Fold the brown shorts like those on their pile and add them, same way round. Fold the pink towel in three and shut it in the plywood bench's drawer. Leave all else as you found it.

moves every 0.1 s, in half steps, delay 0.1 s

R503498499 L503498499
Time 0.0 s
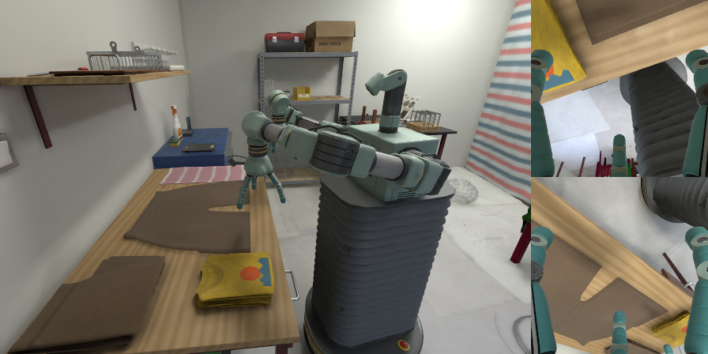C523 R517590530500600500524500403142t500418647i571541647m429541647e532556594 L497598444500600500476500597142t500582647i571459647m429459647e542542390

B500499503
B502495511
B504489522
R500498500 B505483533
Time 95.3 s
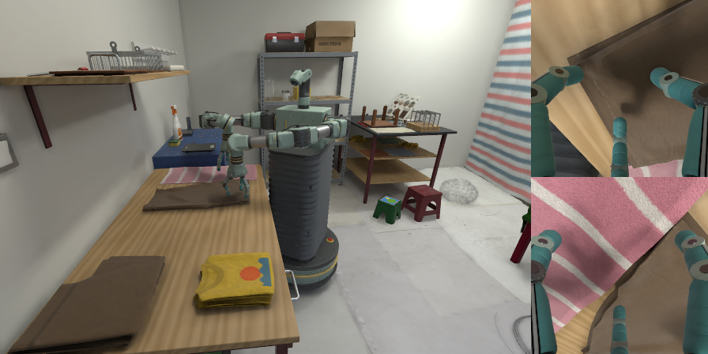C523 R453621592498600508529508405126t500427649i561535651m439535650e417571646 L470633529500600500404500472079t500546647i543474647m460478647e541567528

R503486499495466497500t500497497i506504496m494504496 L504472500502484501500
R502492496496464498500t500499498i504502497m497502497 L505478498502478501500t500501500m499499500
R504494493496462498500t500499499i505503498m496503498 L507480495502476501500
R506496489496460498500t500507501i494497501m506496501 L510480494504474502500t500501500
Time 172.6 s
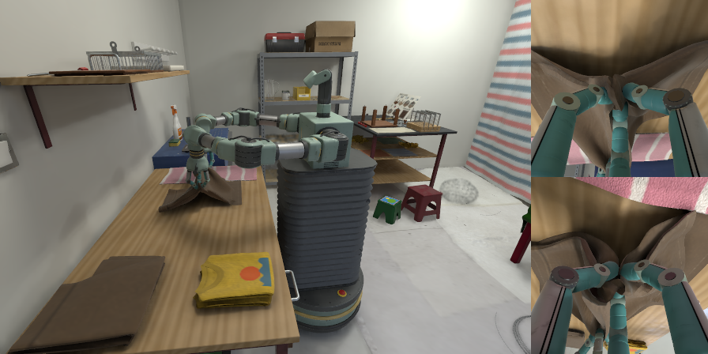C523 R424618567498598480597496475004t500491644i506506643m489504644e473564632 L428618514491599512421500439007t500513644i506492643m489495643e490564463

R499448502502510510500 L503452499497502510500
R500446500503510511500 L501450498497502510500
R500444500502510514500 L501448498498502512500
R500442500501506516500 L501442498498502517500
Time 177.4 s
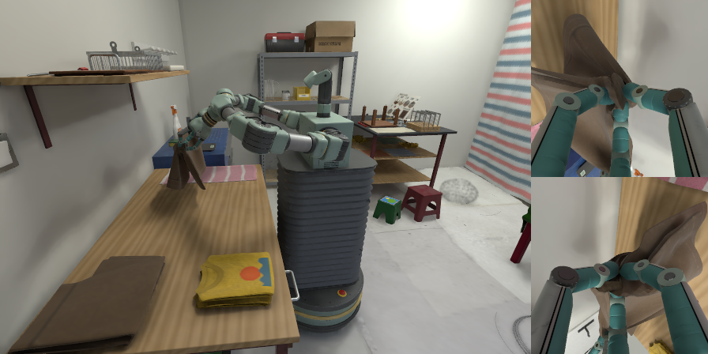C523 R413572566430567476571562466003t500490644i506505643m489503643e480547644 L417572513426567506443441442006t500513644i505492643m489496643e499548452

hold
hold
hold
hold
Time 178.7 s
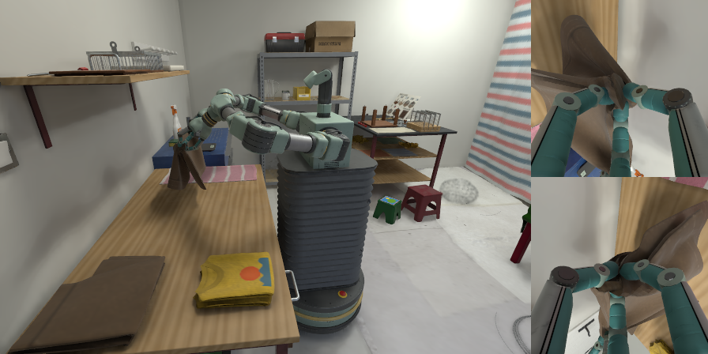C523 R413573564430567476571562466003t500490644i506505643m489503643e481547640 L417572510426567505443441443006t500513644i505492643m489496643e499548448

B501534499
B501541499
B501546498
B501551498
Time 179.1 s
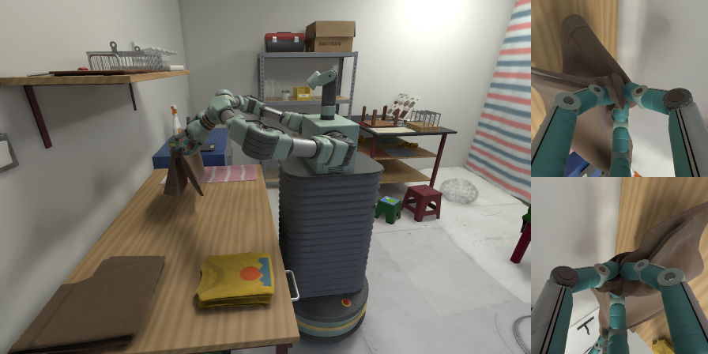C523 R414572547430567476571562466003t500490644i506505643m489503643e483547624 L419572493426567506443441443006t500513644i505492643m489496643e500548432

B501557498
B501562498
B501566498
B501568498
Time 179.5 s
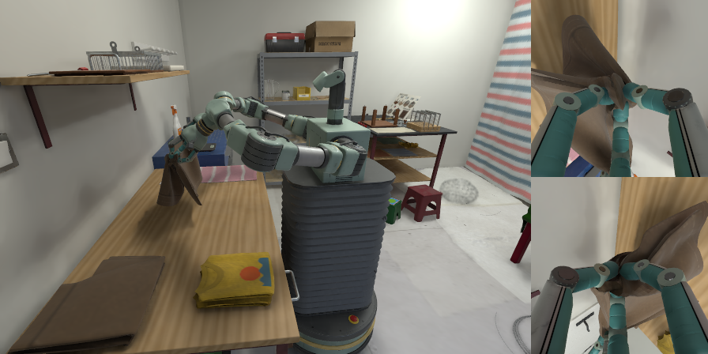C523 R417572522430567477571562466003t500490644i506505643m489503643e486547599 L421572469426567506443441443006t500513644i505492643m489496643e502548407

B501571498
B502572498
B502573498
B502573498
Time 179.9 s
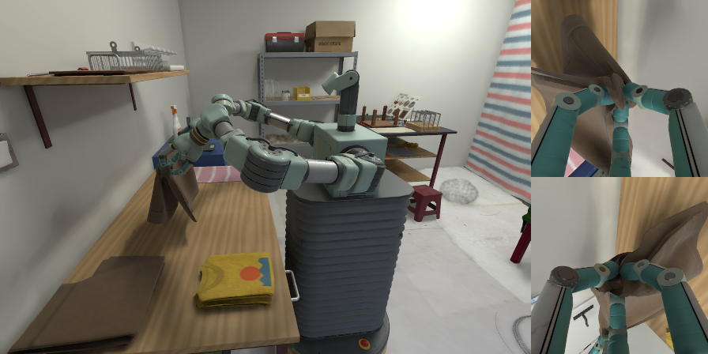C523 R419572493430567477570562465003t500490644i506505643m489503643e488547569 L423572439426567507442441443006t500513644i505492643m489496643e503548377

B501573497
B501571497
B501569498
B501566498
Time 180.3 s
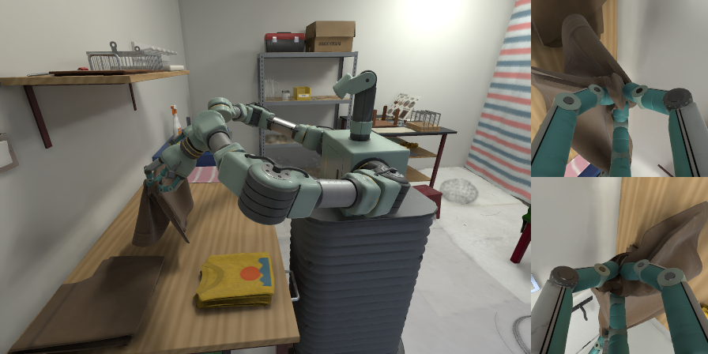C523 R422572463429567478570562465003t500490644i506505643m489503643e492547539 L425572409426567508442441444006t500513644i505492643m489496643e505548347

B501562498
B502557498
B502552499
L503496504 B501546499
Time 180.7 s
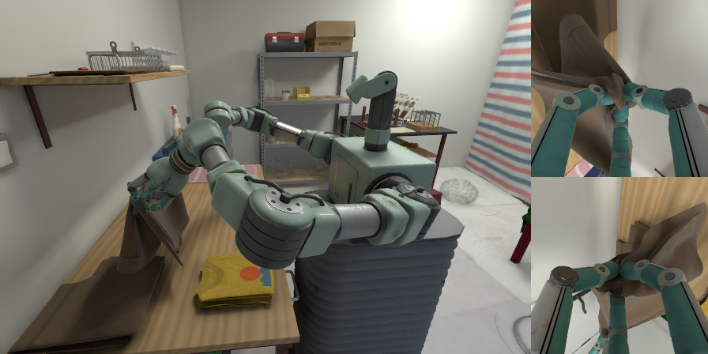C523 R423572439429567478570562464003t500490644i506505643m489503643e493547515 L426572385426566508441441444006t500513644i505492643m489496643e506548323

B500540499
B500533498
B500526499
B501519499
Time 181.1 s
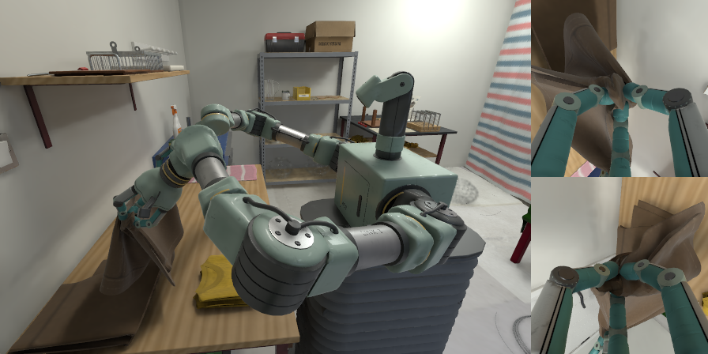C523 R425572425429567479570562464003t500490644i506505643m489503643e495547501 L427572371426566508441441444006t500513644i505492643m489496643e507548308

B501512500
hold
hold
hold
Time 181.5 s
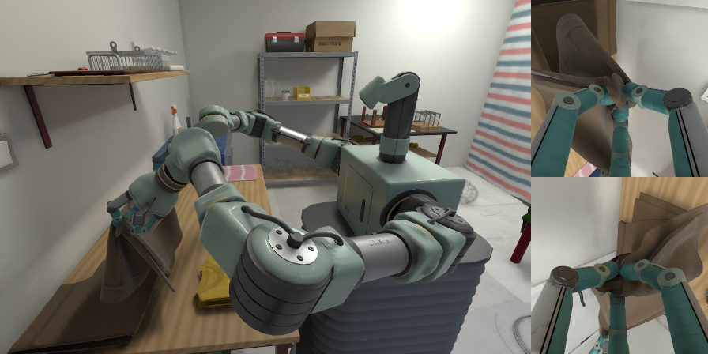C523 R424573422429568479570562464003t500490644i506505643m489503643e495547498 L427572368426567508441441444006t500513644i505492643m489496643e507548305

hold
hold
hold
hold
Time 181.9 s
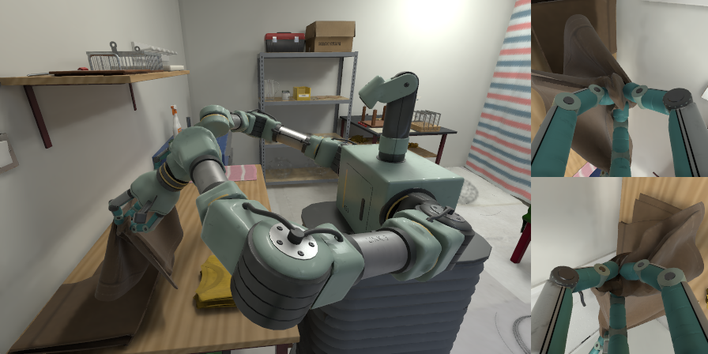C523 R425572422429567479570562464003t500490644i506505643m489503643e495547498 L427572368426567508441441444006t500513644i505492643m489496643e507548305

hold
hold
hold
hold
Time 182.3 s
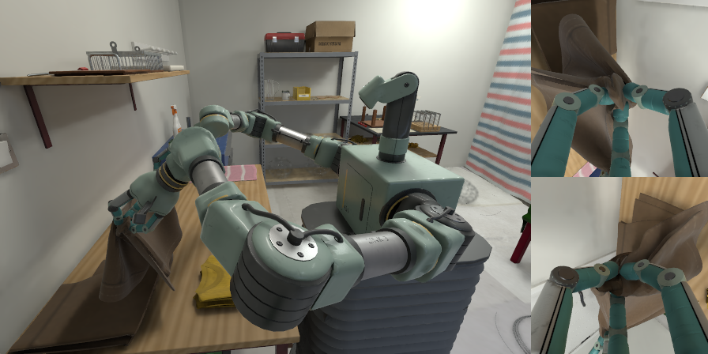C523 R425572422429567479570562464003t500490644i506505643m489503643e495547498 L427572369426567508441441444006t500513644i505492643m489496643e507548305

hold
hold
hold
hold
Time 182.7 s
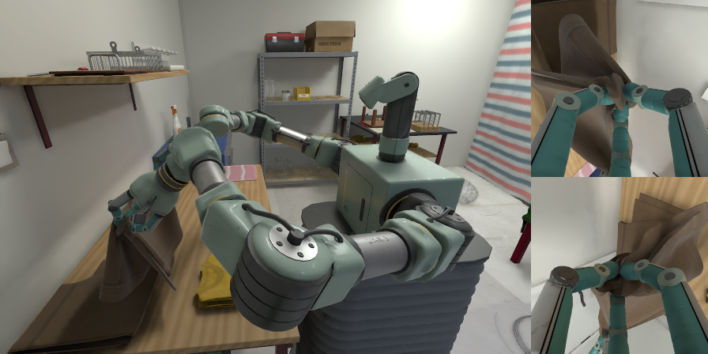C523 R425572422429567479570562464003t500490644i506505643m489503643e495547498 L427572368426567508441441444006t500513644i505492643m489496643e507548305

hold
hold
hold
hold
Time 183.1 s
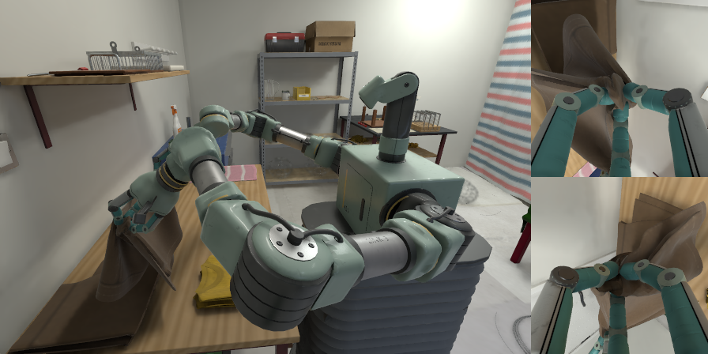C523 R425572422429567479570562464003t500490644i506505643m489503643e495547498 L427572369426567508441441444006t500513644i505492643m489496643e507548305

hold
hold
hold
hold
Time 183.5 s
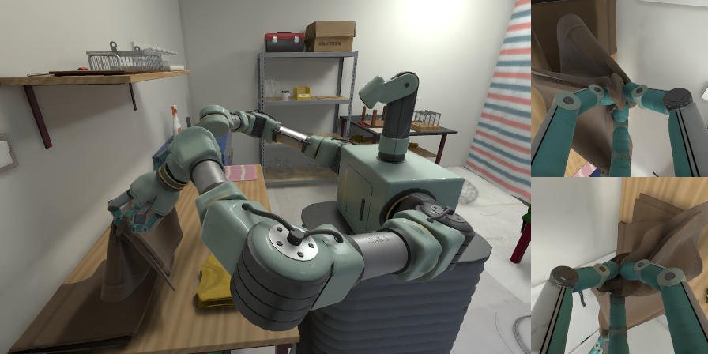C523 R425572422429567479570562464003t500490644i506505643m489503643e495547498 L427572369426567508441441444007t500513644i505492643m489496643e507548305

hold
hold
hold
hold
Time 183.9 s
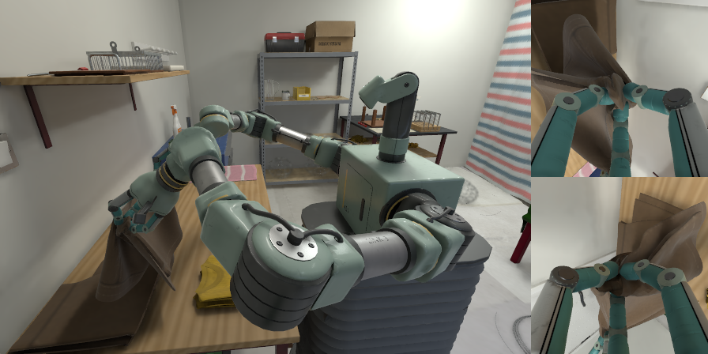C523 R425572422429567479570562464003t500490644i506505643m489503643e495547498 L427572369426567508441441444007t500513644i505492643m489496643e507548305

hold
hold
hold
hold
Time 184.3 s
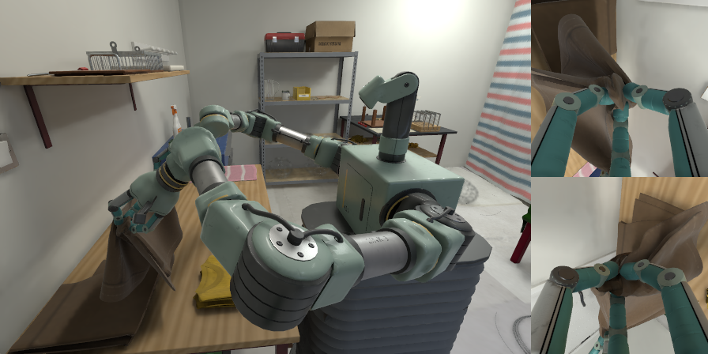C523 R425572422429567479570562464003t500490644i506505643m489503643e495547498 L427572369426567508441441444006t500513644i505492643m489496643e507548305

hold
hold
hold
hold
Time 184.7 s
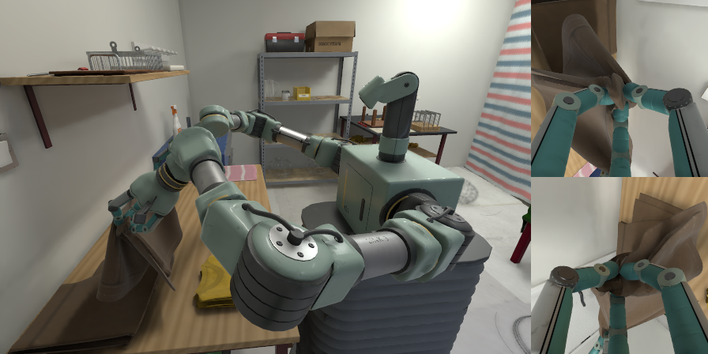C523 R425572422429567479570562464003t500490644i506505643m489503643e495547498 L427572369426567508441441444007t500513644i505492643m489496643e507548305

hold
hold
hold
hold
hold
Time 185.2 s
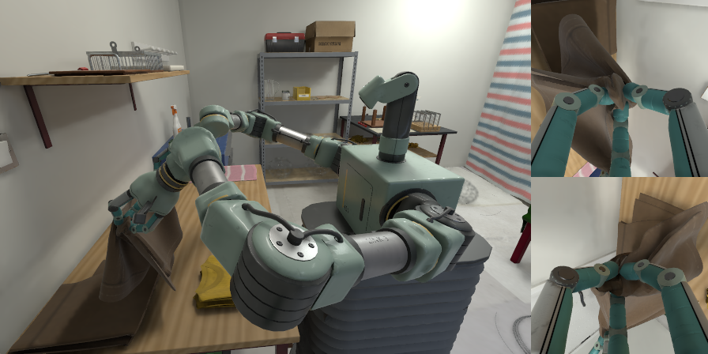C523 R425572422429567479570562464003t500490644i506505643m489503643e495547498 L427572369426567508441441444006t500513644i505492643m489496643e507548305

hold
hold
hold
hold
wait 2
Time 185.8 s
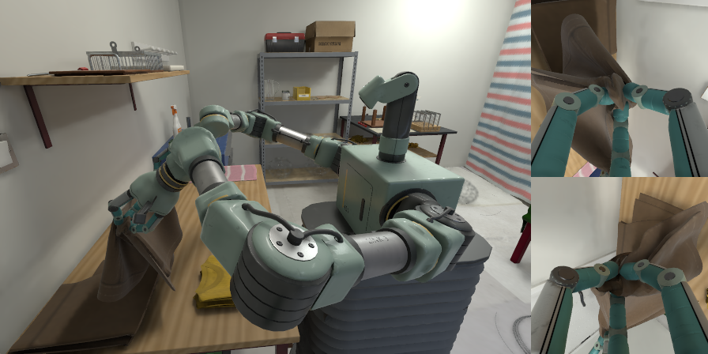C523 R425572422429567479570562464003t500490644i506505643m489503643e495547498 L427572369426567508441441444007t500513644i505492643m489496643e507548305

hold
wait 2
R494496495499500502500 L494496495501500503500
R485494490500498504500 L488494489502502505500
R476494485499498506500 L479494484501502507500
